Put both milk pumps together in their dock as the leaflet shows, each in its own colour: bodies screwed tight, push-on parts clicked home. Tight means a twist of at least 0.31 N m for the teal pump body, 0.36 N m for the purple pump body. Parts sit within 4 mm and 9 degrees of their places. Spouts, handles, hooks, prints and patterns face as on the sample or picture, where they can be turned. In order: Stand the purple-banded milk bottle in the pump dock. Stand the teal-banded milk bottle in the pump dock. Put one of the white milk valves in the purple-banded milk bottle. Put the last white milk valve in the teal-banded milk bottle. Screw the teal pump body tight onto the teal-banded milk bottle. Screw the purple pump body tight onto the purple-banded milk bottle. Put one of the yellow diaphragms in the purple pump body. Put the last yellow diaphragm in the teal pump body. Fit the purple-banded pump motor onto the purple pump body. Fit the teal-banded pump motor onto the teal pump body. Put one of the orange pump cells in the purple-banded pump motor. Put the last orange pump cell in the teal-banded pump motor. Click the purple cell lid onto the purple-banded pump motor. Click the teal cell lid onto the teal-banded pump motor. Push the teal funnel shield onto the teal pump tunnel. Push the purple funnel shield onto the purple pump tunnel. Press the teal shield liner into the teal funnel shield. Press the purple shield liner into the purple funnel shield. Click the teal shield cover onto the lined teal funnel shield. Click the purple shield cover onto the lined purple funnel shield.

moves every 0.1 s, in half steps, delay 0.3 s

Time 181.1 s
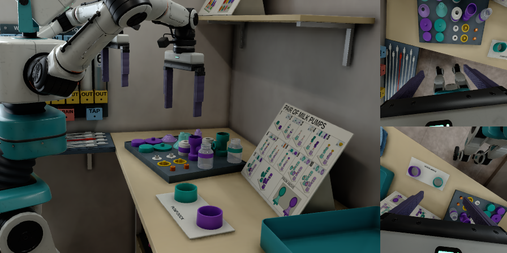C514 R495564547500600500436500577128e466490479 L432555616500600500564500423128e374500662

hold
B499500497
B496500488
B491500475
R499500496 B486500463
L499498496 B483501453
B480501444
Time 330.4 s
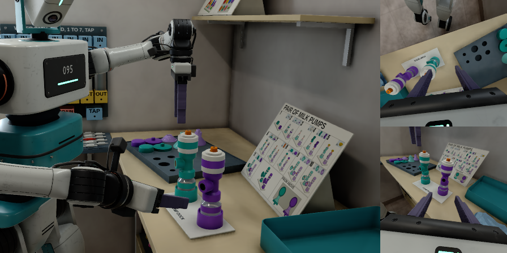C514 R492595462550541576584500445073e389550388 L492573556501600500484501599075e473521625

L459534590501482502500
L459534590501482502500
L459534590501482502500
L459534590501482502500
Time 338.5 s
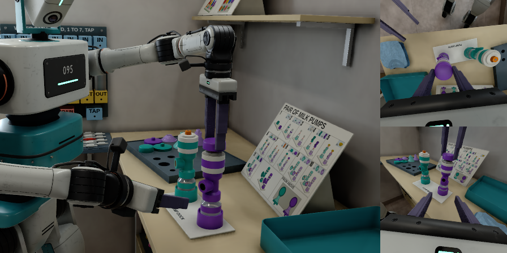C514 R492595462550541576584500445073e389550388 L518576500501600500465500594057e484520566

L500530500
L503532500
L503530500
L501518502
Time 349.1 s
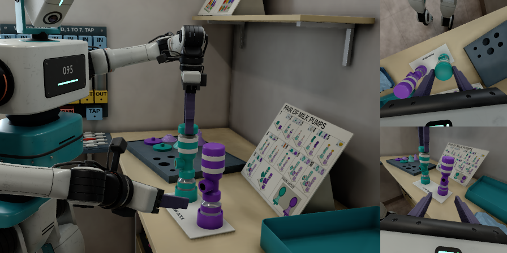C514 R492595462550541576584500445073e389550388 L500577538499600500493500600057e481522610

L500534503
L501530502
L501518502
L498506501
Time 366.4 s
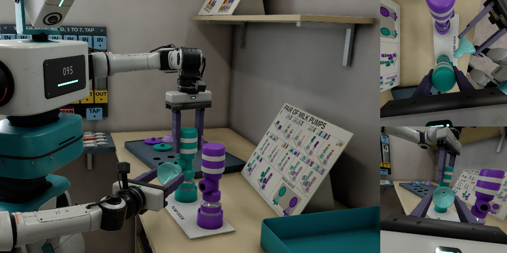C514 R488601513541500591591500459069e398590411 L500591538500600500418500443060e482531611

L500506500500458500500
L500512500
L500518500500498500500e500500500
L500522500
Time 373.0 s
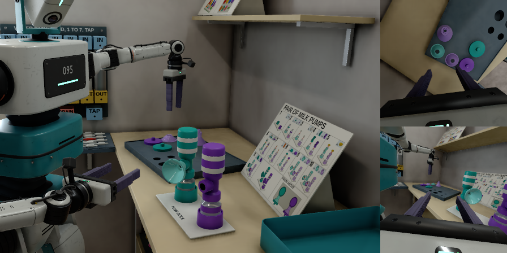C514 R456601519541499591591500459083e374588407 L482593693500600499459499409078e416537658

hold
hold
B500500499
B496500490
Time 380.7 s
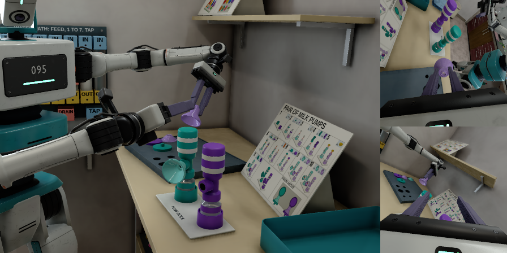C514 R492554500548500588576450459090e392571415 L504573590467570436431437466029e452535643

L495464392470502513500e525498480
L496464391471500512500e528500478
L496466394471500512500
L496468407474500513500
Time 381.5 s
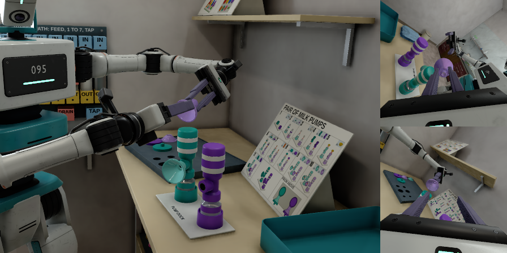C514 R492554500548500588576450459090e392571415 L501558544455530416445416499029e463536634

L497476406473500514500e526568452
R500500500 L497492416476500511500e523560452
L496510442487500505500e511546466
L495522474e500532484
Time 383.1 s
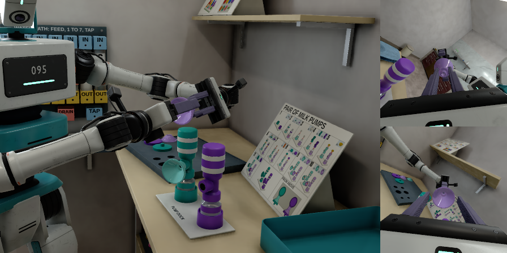C514 R496554507548500588576450459090e396571419 L499554513452500412456413524029e472557618

hold
hold
hold
hold
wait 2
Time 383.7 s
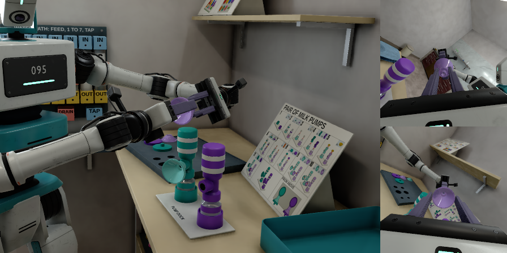C514 R496554507548500588576450459071e396571419 L499554513452500412456413524029e472557618

L500500500500500500515
hold
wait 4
R501508494502502503500 L505500509
R502524483505504506500 L514500527e496508501
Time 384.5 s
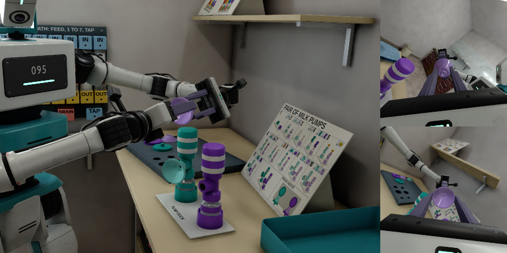C514 R496554507548500588576450459071e396572419 L499554513452500412456413524045e472557618

R502548470510508513500 L525502541503500498534e494514499
R502570458514512517500 L534506550510498497500e501496502
R501582449516514520500 L531508537518498494500
R502588445517514525500 L523510513527496489500
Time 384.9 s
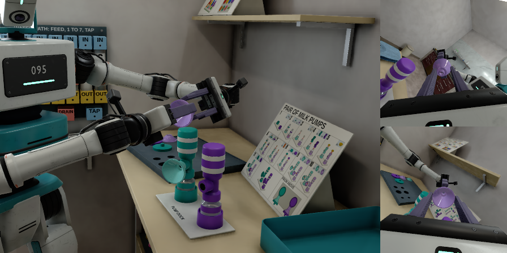C514 R496556505549499587577452457071e395573418 L501554516452500412456413524045e472558618

R502592445517514525500 L515514490533496487500
R501592443517514525500 L511514479536496487500
R502590445516514523500 L507516474536496487500
R505586448516514523500 L507514474535494486500
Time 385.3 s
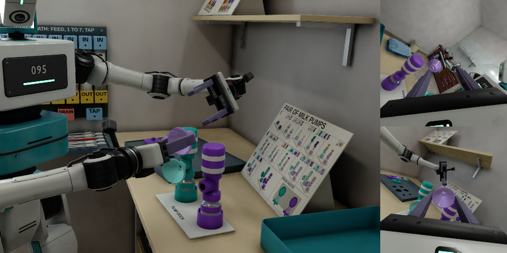C514 R496574495558498582578471444071e385582419 L507556523454514412451414511078e473555618

R508572465513512520500 L509514475535494486500
R515548486510508513500 L509514475535496486500
R514526499505504506500 L509514475533496487500
L510512477533496487500
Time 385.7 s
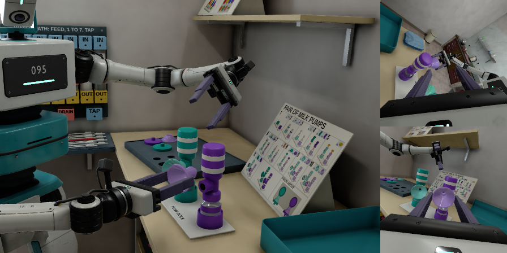C514 R496594483566499575575492434071e378589421 L509559518460542418442419487078e476549615

L508512478535496486500
L508512478536494487500
R500500500 L508512478536494487500
L510510480535496486500e517462451
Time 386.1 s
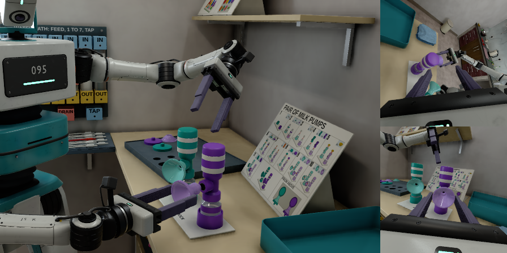C514 R499601481569500572572500431071e378591424 L511562513468565431435432465078e481543607

L508510478533496487500e512460447
L510510480533494487500
L510508480535494486500
L510506480535496486500
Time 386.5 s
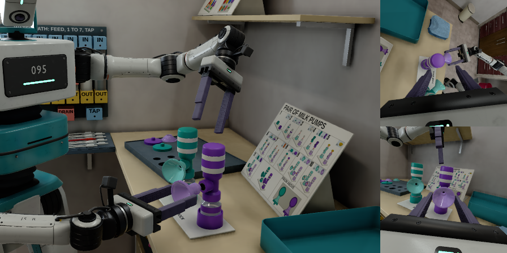C514 R499601481569500572572500431071e378591424 L513565508478584451431451447078e485536596

L508508481535496486500
L509510483535496486500
L508514484531496488500
L506520485525496490500
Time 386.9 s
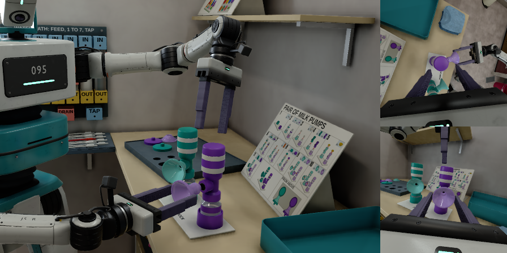C514 R499601481569500572572500431071e378591424 L515567503489596474429474434078e487528582

L505518491517498492500
hold
hold
L500500500500500500500
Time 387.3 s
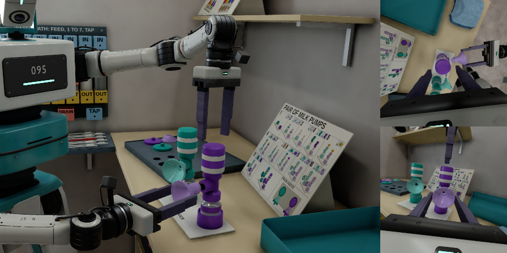C514 R499601481569500572572500431071e378591424 L517570500499600497430497429078e485524566

hold
hold
L500514500
L500532500
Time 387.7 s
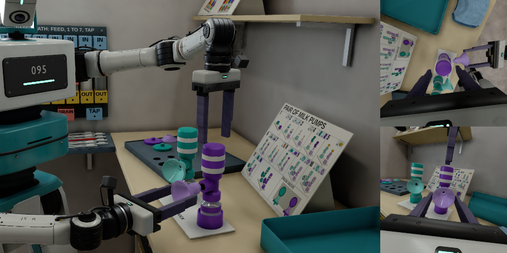C514 R499601481569500572572500431071e378591424 L517571499500600500430500428078e485523564

L500548500
L500556500
L501558502e505524509
L501556502e503522510
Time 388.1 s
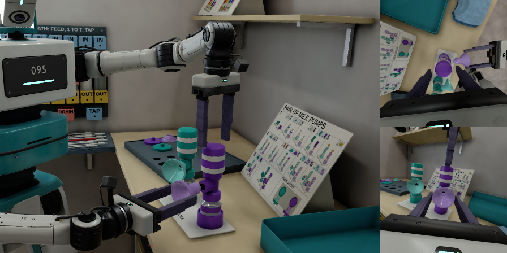C514 R499601481569500572572500431071e378591424 L517574499500600500430500428078e485525565

L500546500e502520509
L500532500
L499516498
hold
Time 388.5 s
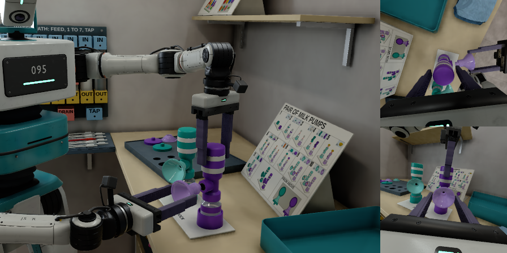C514 R499601481569500572572500431071e378591424 L517587499500600500430500429078e486531567

hold
L500498500500500500468
hold
hold
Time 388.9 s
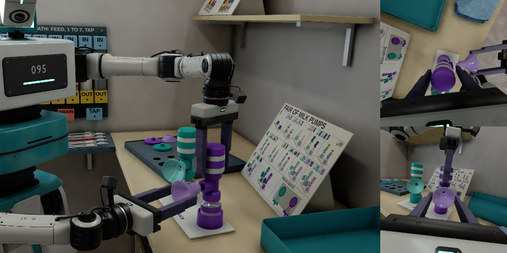C514 R499601481569500572572500431071e378591424 L517591499500600500430500428078e486533567

hold
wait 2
L500502500
L500506500
L500512500
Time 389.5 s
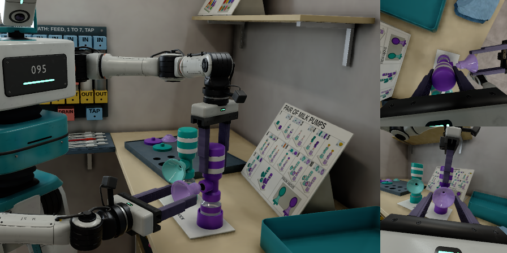C514 R499601481569500572572500431071e378591424 L517591499500600500430500428060e486533567

L500518500
L500524500
hold
hold
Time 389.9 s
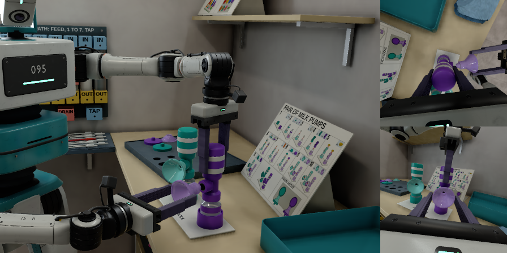C514 R499600481569500572572500431071e378591424 L517591499500600500430500428060e486533567

R511502507498502501500
R520502515497504502500e515492496
R524502521
R523502520 L499524498498500501500
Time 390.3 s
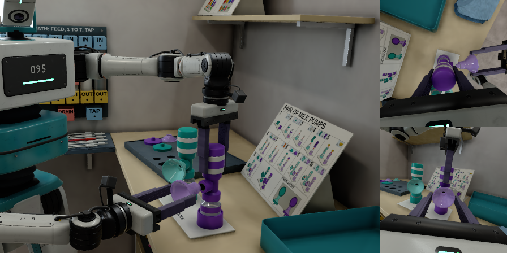C514 R499601481569500572572500431071e378591424 L517591499500600500430500428060e486533567

R527500525 L491524489495500507500
R531496529 L482524481492500509500
R526492530 L480524478492502509500
R519484528 L481524479
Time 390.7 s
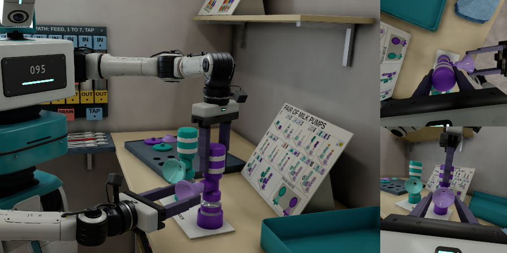C514 R501601484570502572572499430071e381590424 L517591500500600499430499428060e486534567

R505480519 L487524487497502502500
R497480512 L493524495502502499500
R499484511 L498524497502502499500
hold
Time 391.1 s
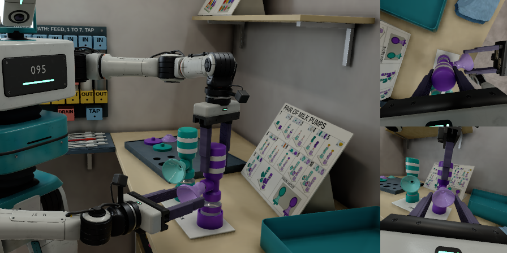C514 R504603484571504570570500429071e382590425 L518591500499600499431499428060e486534567

R503494513
hold
R501496512
R495496504
R488496494
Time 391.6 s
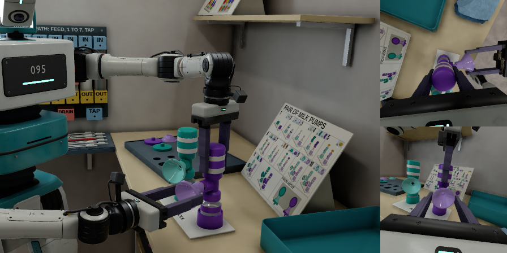C514 R503601484571502570570500429071e381590425 L517591500500600500430500428060e486534567

R485500484
R485502481
R491502489
hold
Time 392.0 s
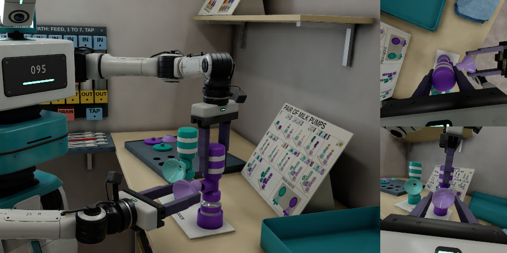C514 R501600483570501571571500430071e380590424 L517591499500600500430500428060e486534567

hold
hold
hold
hold
R506504498
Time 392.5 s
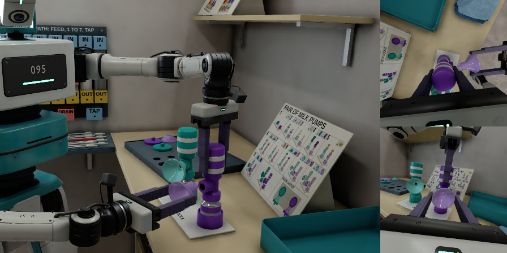C514 R499600481570501571571500430071e378590423 L517591499500600500430500428060e486534567

hold
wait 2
R509502505493502508500
R514502512488504514500
R517500515489504511500
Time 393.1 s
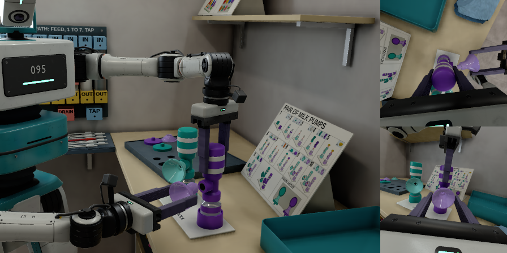C514 R499601481570501571571500430071e378590423 L517591499500600500430500428060e486534567

R518502516492502509500
R520502515 L499524498498500501500
R522500518 L495524494497500502500
R528502526 L487524487495500507500
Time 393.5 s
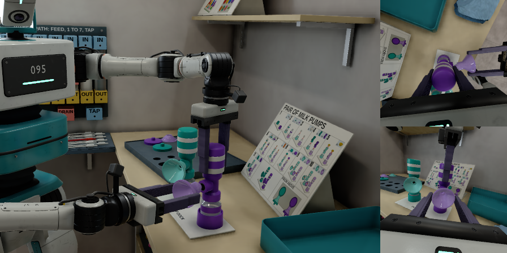C514 R501600483571510569570500428071e381585419 L517591499500600500430500428060e486534567

R527502532 L482524481490500510500
R516500533
R503498530 L486524483492500509500
R496496508 L494524492499500506500
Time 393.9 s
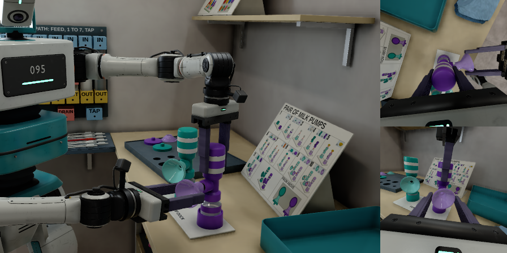C514 R505601484572514568569500427070e384583419 L517591500500600500430500428060e486534567

R488496501 L500524500503500500500
R492500493 L502524506
R498502494
hold
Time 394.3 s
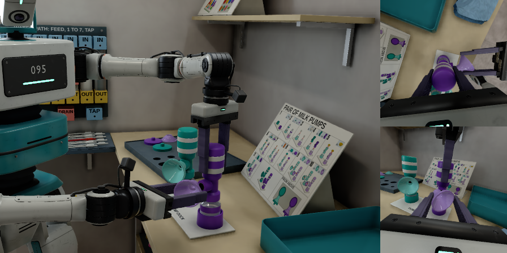C514 R506601487571514569569500428064e386583420 L517591499500600499430499429060e486534567

hold
hold
R503502500500500500510
hold
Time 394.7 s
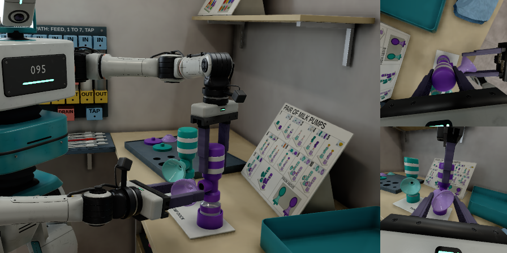C514 R504600486571513569569500428064e385583419 L517591499500600499430499428060e486534568

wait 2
R500504497
R497506492
R490508487
R486510485
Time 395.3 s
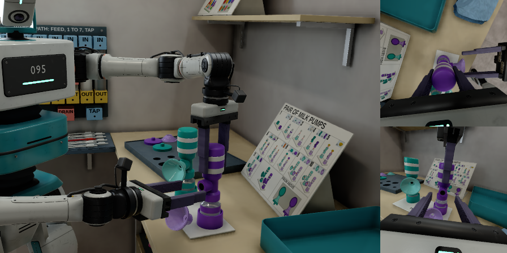C514 R504600486571513569569500428074e385583419 L517591499500600499430499428060e486534568

R489508486
R495506491
hold
hold
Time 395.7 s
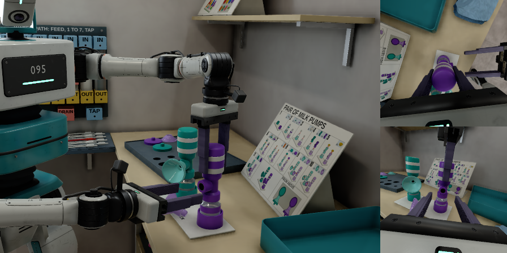C514 R502601484571513569569500428074e382584418 L517591499500600499430499428060e486534568

R503502500500500500482
hold
hold
hold
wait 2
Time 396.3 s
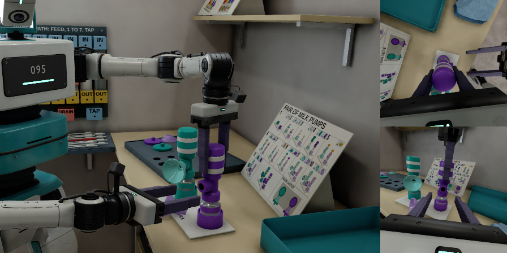C514 R501602483571513569569500428074e381584418 L517591499500600499430499428060e486534568

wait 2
R509502505 L500524500
R514502512 L496524498501500504500
R515504513 L492524493498500507500
R514504512 L487522490493500511500
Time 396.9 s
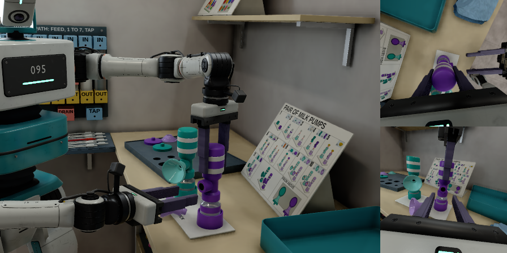C514 R501602483571513569569500428056e381584418 L517591499500600499430499428060e486534568

R514502512 L482522484490500513500
R513502510 L477522480487500515500
R509502505
R502502499 L481522482490502516500
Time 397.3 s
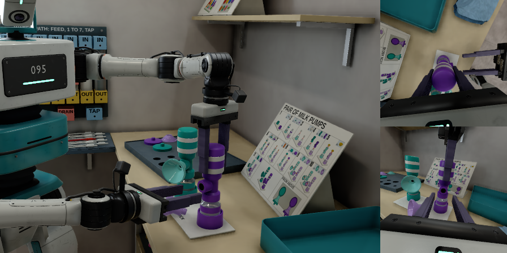C514 R504602486571513569570500428056e384584420 L517591499500600499431499428060e486534567

R488500484 L491522492496502508500
R477500474 L500522503503502500500e500502503
R482500481 L503522508503502500500e501502502
Le501506502
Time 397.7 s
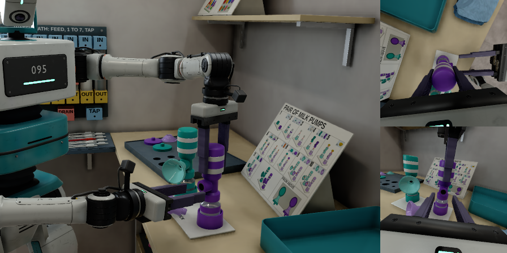C514 R505602488571513569570500428056e386584421 L517591499500600498431499428060e486534567

hold
hold
R508502504 L496522498501500504500
R513502510 L491522495498500507500
